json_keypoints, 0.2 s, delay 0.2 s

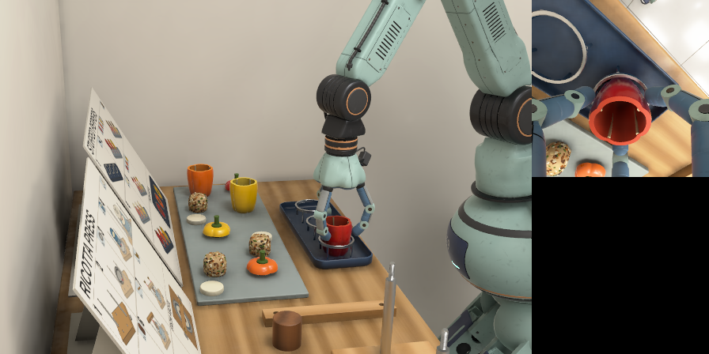R 334 196 57, 0 1 -100, -39 92 1, 57, tips 0 -37 146, 31 18 146, -31 18 146. Camera 482 1495 616, -1 -94 -33, -100 0 2
{"arm": {"points": [333.9, 195.4, 177.5, 348.5, 160.9, 57.2, 318.9, 231.5, 57.7], "thumb": [0.0, -37.0, 146.0], "index": [31.3, 17.8, 146.1], "middle": [-31.0, 18.0, 146.0]}}

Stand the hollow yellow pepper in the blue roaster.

{"arm": {"points": [333.9, 195.4, 177.5, 350.3, 156.6, 57.2, 317.1, 235.8, 57.8], "thumb": [0.0, -41.0, 147.0], "index": [35.3, 20.9, 146.1], "middle": [-35.2, 20.1, 147.0]}}
